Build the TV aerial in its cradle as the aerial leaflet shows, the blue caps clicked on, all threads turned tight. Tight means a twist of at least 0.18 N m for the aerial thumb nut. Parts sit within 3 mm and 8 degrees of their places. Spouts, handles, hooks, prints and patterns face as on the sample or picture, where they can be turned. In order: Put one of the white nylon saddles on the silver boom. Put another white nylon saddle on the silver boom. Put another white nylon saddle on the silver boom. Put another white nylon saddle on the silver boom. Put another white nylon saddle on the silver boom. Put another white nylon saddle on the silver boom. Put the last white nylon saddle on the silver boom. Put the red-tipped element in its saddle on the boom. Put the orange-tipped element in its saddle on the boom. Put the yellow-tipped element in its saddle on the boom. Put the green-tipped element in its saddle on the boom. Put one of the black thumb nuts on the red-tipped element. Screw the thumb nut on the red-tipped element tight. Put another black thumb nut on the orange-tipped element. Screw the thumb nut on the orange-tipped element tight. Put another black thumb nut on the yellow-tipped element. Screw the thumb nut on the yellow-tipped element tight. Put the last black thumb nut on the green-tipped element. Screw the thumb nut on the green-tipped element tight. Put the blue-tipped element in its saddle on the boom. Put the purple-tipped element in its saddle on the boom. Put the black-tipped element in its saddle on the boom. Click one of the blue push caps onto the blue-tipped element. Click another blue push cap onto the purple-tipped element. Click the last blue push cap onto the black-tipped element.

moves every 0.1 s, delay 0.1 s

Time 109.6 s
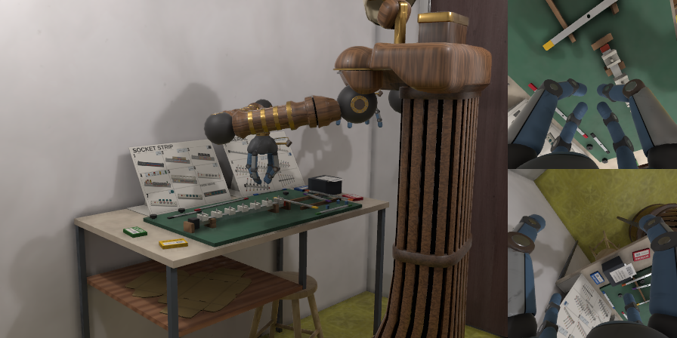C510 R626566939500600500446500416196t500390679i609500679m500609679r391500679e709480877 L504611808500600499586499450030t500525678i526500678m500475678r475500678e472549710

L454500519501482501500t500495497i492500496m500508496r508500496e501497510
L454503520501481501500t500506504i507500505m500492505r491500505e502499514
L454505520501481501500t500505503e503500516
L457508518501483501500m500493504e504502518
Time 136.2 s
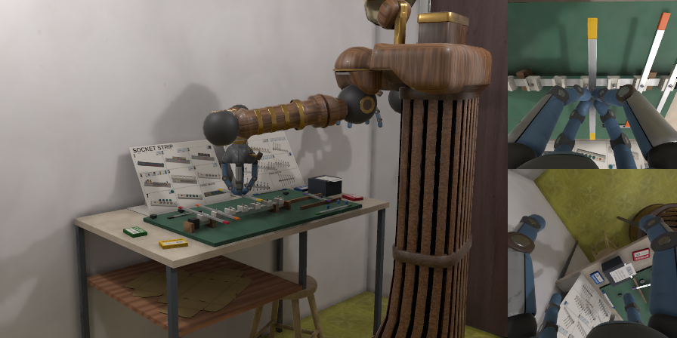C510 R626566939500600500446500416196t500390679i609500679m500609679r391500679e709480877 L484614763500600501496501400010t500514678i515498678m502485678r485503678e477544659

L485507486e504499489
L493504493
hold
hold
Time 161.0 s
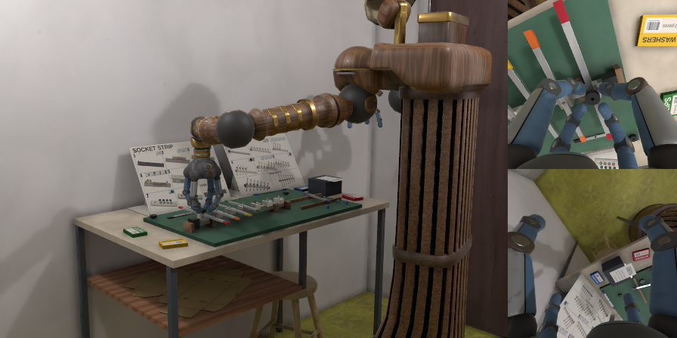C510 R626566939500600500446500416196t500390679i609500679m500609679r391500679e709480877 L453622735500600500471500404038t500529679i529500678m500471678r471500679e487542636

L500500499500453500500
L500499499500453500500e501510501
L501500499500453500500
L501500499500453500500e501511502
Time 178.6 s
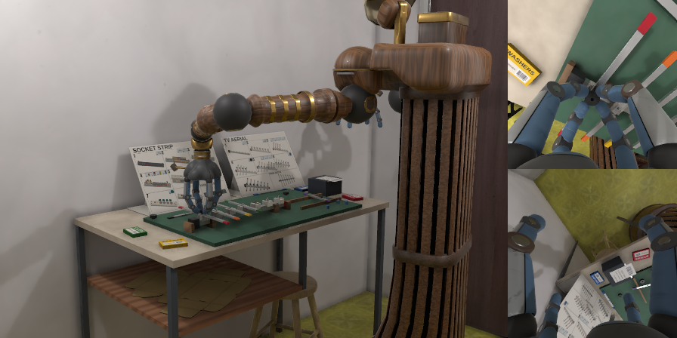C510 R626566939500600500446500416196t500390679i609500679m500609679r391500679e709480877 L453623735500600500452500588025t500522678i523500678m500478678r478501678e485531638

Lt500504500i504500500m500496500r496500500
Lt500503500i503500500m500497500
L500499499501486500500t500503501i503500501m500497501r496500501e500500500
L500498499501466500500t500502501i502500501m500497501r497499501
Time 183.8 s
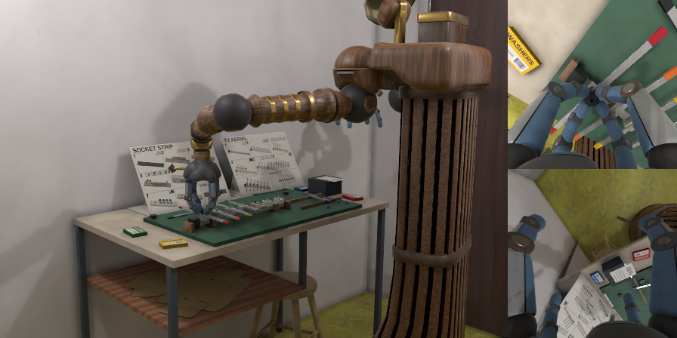C510 R626566939500600500446500416196t500390679i609500679m500609679r391500679e709480877 L453624735500600500436500577023t500520678i521500678m500478678r479501678e485531638

L501498499t500501499i502500499m500498499r499499499
Lt500502499i503500499m500497499r498499499
Lt500506500i505500500m500495500r495500500
Lt500506501i505500501r495500501
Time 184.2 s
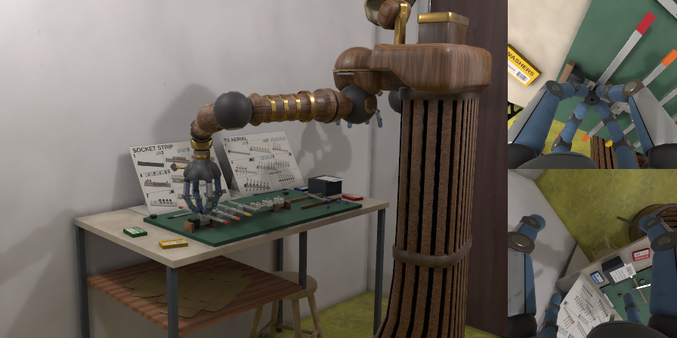C510 R626566939500600500446500416196t500390679i609500679m500609679r391500679e709480877 L453623735500600500452500588028t500523677i524500678m500476677r477500677e486530638

Lm500497501r496500501
L501501500t500502501r497500501
Lm500499501
hold
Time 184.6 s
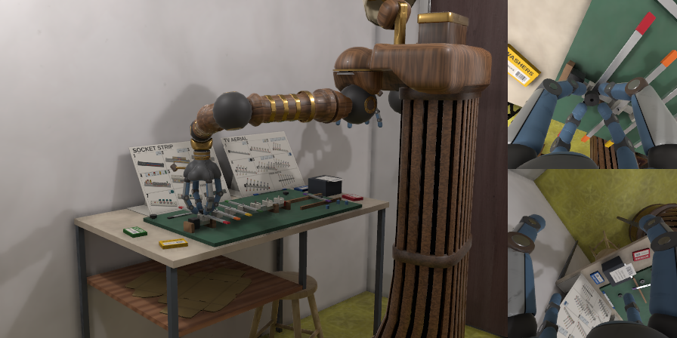C510 R626566939500600500446500416196t500390679i609500679m500609679r391500679e709480877 L453624735500600500452500588037t500528678i528500678m500472678r473500678e486530638

Li501500500
hold
L501499499500499500500
L500499499500484500500
L500498499500466500500
L501498498500456500500e500503500
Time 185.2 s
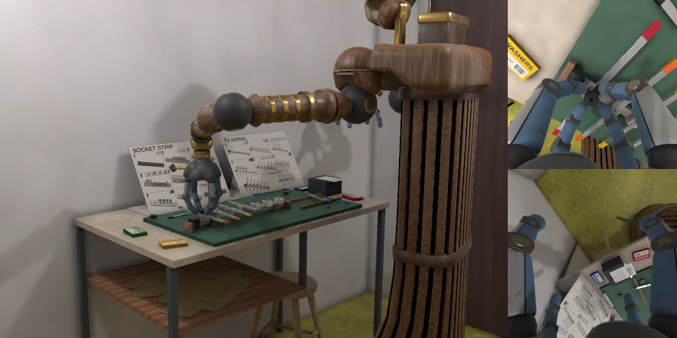C510 R626566939500600500446500416196t500390679i609500679m500609679r391500679e709480877 L453623735500600500437500578038t500529679i529500679m500471679r472500679e485531638

L501499498500454500500
L500499499500454500500
L500499499500454500500e499506503
L500499499500454500500
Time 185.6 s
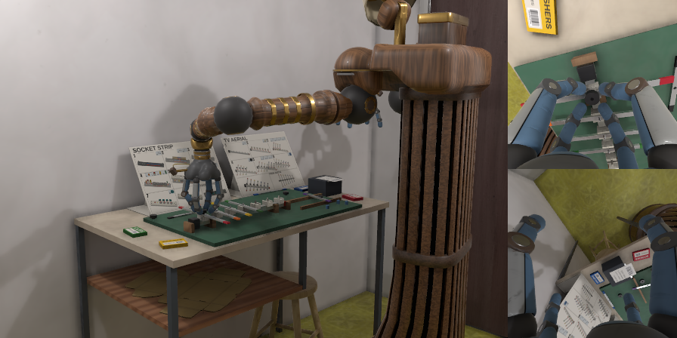C510 R626566939500600500446500416196t500390679i609500679m500609679r391500679e709480877 L453623735500600500402500519038t500529679i529500679m500471679r471500679e486533637

L501500499500454500500e499506503
L501501499500454500500
L501499499500454500500e499506503
L501499499500454500500
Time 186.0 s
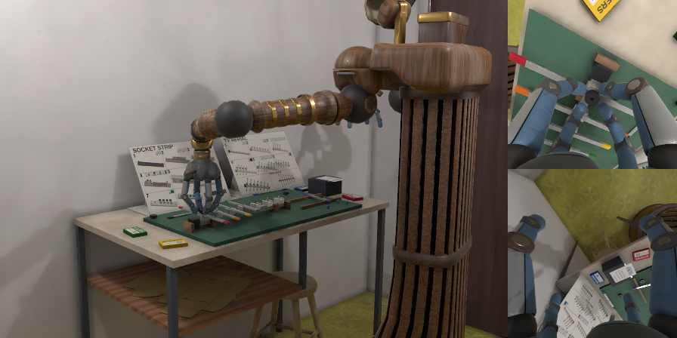C510 R626566939500600500446500416196t500390679i609500679m500609679r391500679e709480877 L453623735500600500413500450038t500529679i529500679m500471679r471500679e486536637

L500499499500454500500e500508501
L500500499500454500500
L500500499500455500500e500507501
L501500499500455500500
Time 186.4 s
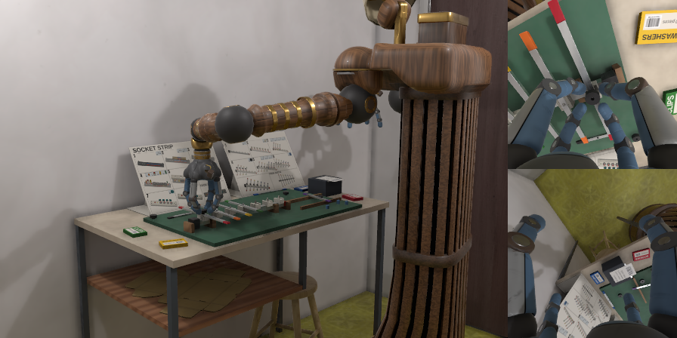C510 R626566939500600500446500416196t500390679i609500679m500609679r391500679e709480877 L453623735500600500467500406038t500529679i529500679m500471679r471500679e487539637

L501499499500454500500e500506501
L501500499500454500500
L500499499500454500500
L500499499501454500500e501511502
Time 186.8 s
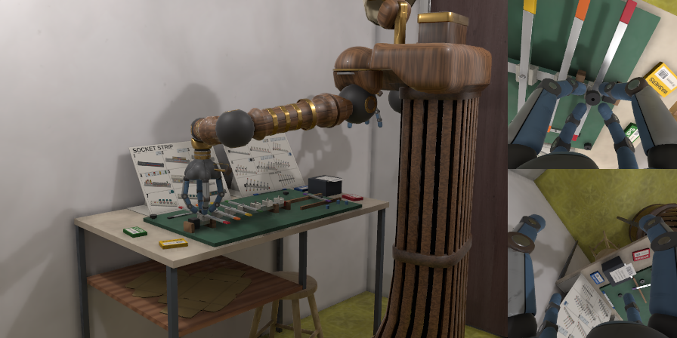C510 R626566939500600500446500416196t500390679i609500679m500609679r391500679e709480877 L454623735500600500536500407038t500529679i529500679m500471679r471500679e487542636

L500500499501454500500
L501500499500453500500e500509503
L501500499500452500500
L501500499500452500500e501511502
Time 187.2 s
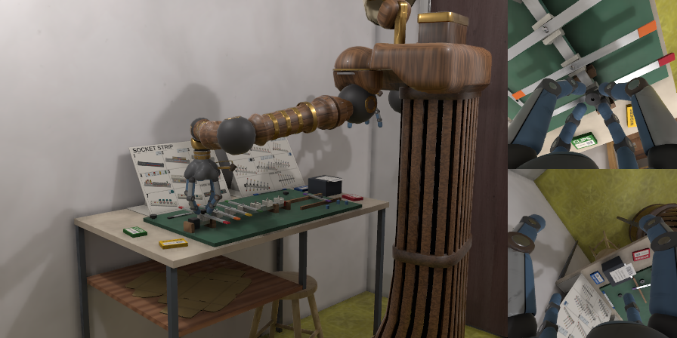C510 R626566939500600500446500416196t500390679i609500679m500609679r391500679e709480877 L453623735500600500584500445038t500529679i529500679m500471679r471500679e488547636

L500500499500452500500
L500499499500452500500e502512501
L501499499501452500500
L501499499500452500500e502512502
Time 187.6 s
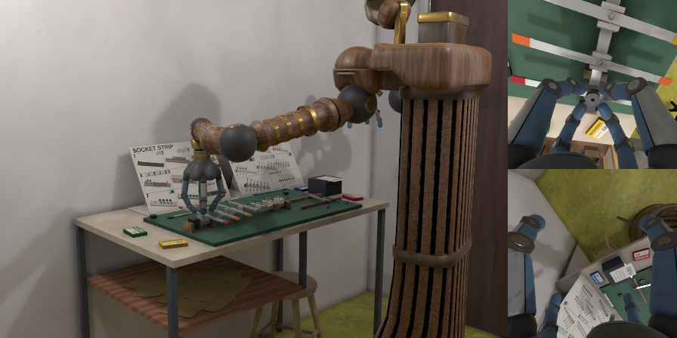C510 R626566939500600500446500416196t500390679i609500679m500609679r391500679e709480877 L453623735500600500597500525038t500529679i529500679m500471679r471500679e489552637

L501500499500452500500
L500500499500452500500e502514504
L501501499500452500500
L500501499500452500500t500495500i495500500m500506500r506500500e503516504
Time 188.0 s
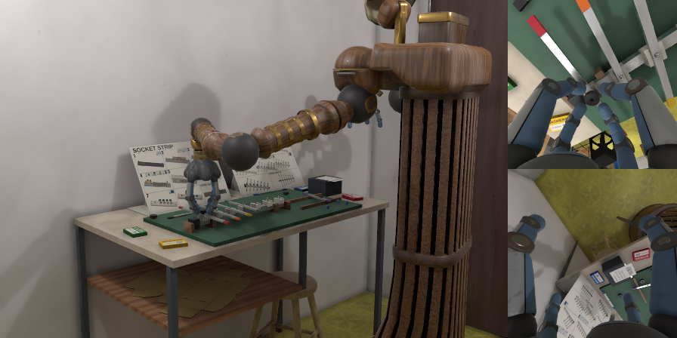C510 R626566939500600500446500416196t500390679i609500679m500609679r391500679e709480877 L453623735500600500554500584038t500529679i529500679m500471679r471500679e491558637

L500501499500452500500t500489500i490500500m500511500r511500500
L501501499500461500500t500488500i489500500m500513500r512500500e502512504
L501501499500481501500t500499499i498500499m500503498r503500498
Lt500496496i492500495m499510493r509500494
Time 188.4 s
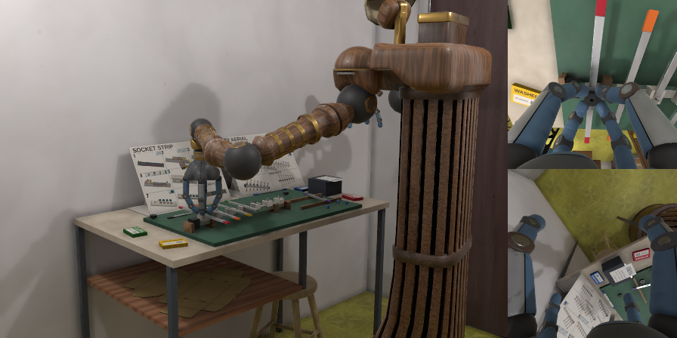C510 R626566939500600500446500416196t500390679i609500679m500609679r391500679e709480877 L453623735500600500495500600023t500521680i522500680m500478681r479500680e492565638

L500501499500500500500t500490493i484499490m499518488r517500489
Lt500486492i480499488m499521487r521500488
L501499499500508500500m500520489
L501498499500523500500t500488493
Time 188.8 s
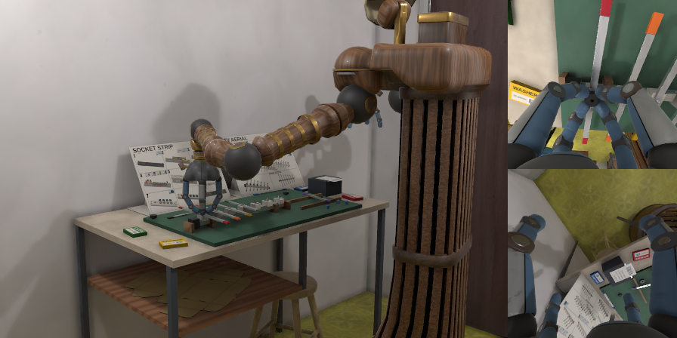C510 R626566939500600500446500416196t500390679i609500679m500609679r391500679e709480877 L453624735500600500495500600021t500520677i520500677m499480678r480501678e492565638

L501498499500536500500i482501490r519498489e495486500
L501498499500544500500m502520489
L501498499500547500500e495484499
L500498499501547500500
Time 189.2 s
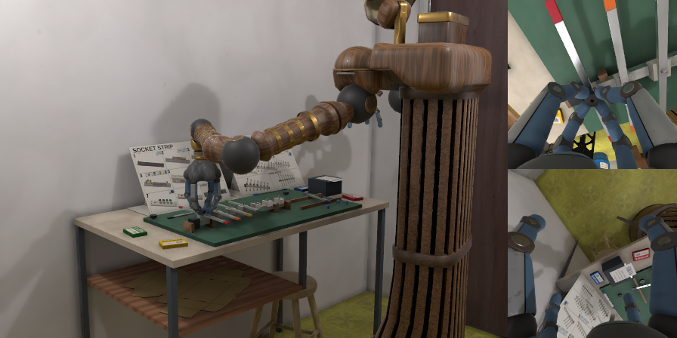C510 R626566939500600500446500416196t500390679i609500679m500609679r391500679e709480877 L454624735500600500550500587021t500520677i520499677m499480678r480501678e491561638

L500499499501547500500e496485499
L500499499500547500500
L501498499500547500500i483502490m503519489r520497489e495485502
L501498499500547500500
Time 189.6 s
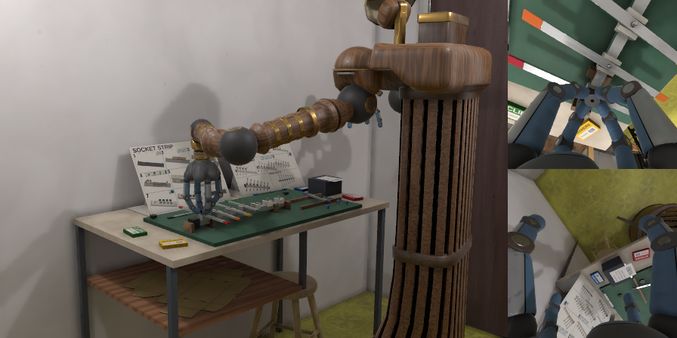C510 R626566939500600500446500416196t500390679i609500679m500609679r391500679e709480877 L453624735500600500595500532021t500520677i520499677m499480678r480501678e490554637

L501498499500547500500
L500498499501547500500e497488501
L501499499501547500500
L501499499500547500500e496488503
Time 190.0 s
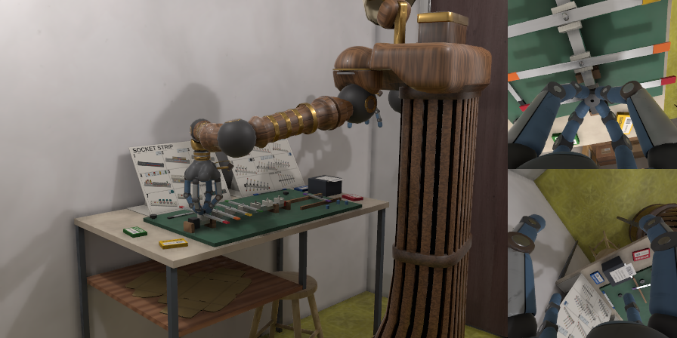C510 R626566939500600500446500416196t500390679i609500679m500609679r391500679e709480877 L453624735500600500595500470021t500520677i520500677m500480678r480501678e489549636

L500498499500547500500
L500498499500547500500e497488501
L501498499500547500500i482503490r519496489
L501498499500547500500
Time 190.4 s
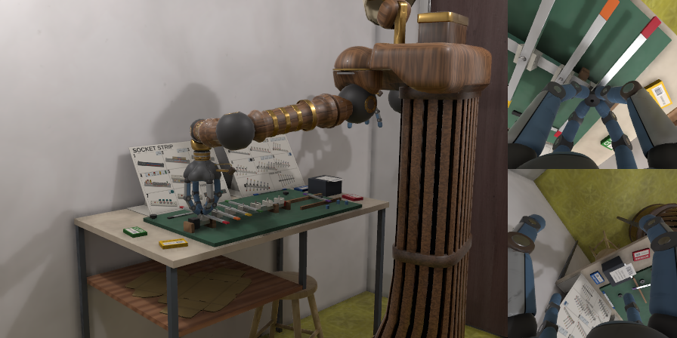C510 R626566939500600500446500416196t500390679i609500679m500609679r391500679e709480877 L453624735500600500543500410021t500520677i520500677m500480678r480501678e488544636

L501499499500547500500e497491503
L501498499500547500500
L501498499500547500500e497489503
L501499499500547500500
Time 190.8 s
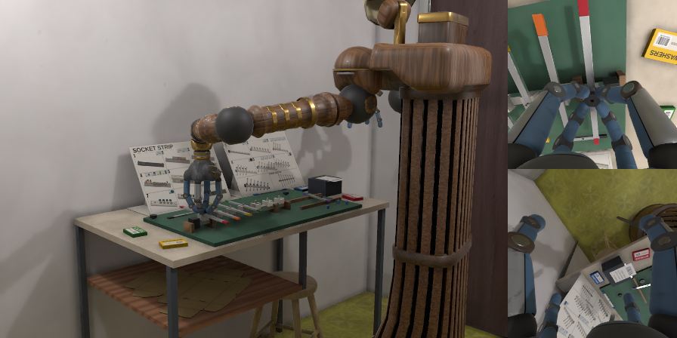C510 R626566939500600500446500416196t500390679i609500679m500609679r391500679e709480877 L453624735500600500473500404021t500520677i520500677m499480678r480501678e487540637

L500498499500547500500
L500498499500545500500i483504490m505519489r520494488e498493502
L501498499500542500500
L501498499500540500500i483507490m508519489r520492488
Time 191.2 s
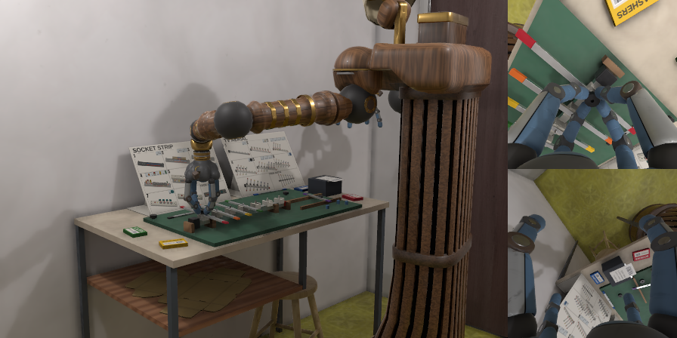C510 R626566939500600500446500416196t500390679i609500679m500609679r391500679e709480877 L453624735500600500418500443020t500520677i520498677m497480678r480503678e486536637

L501499499500539500500e498494503
L501499499500528500500i483510490m510519489r519490489
L501498499500512500500
Lt499489494i483511490m510519489r519488489
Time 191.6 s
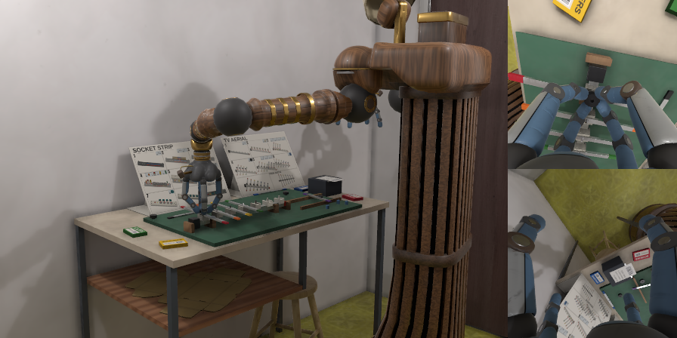C510 R626566939500600500446500416196t500390679i609500679m500609679r391500679e709480877 L453624735500600500401500486020t500520677i520497677m496480678r481504677e486534637

hold
Lt499489494i483512490m511519489r519488489
hold
hold
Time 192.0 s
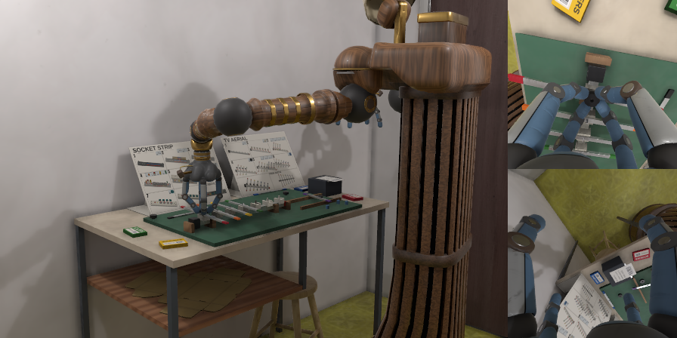C510 R626566939500600500446500416196t500390679i609500679m500609679r391500679e709480877 L453624735500600500401500486020t500520677i520498677m498480678r481502677e486534637

L501497498
Lt499489494i481511489r518489489
hold
hold
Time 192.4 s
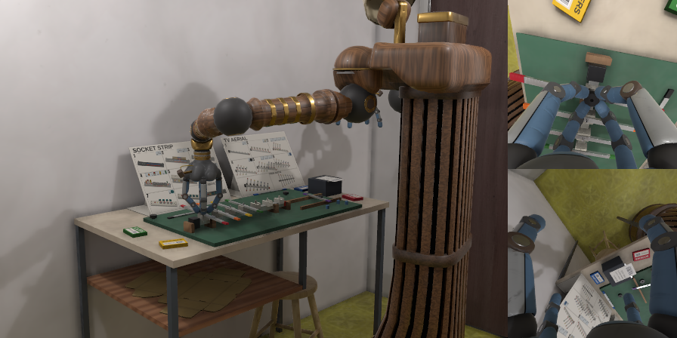C510 R626566939500600500446500416196t500390679i609500679m500609679r391500679e709480877 L454624735500600500401500486020t500520677i521499678m499480678r481500677e486534637

Lt499493496i487504493m504513493r512496493
Lt500498499i497501499m501503499r503499499
Lt500501500i501500500m500499500r499501500
Lt500501500i501500500m501499500r499500500
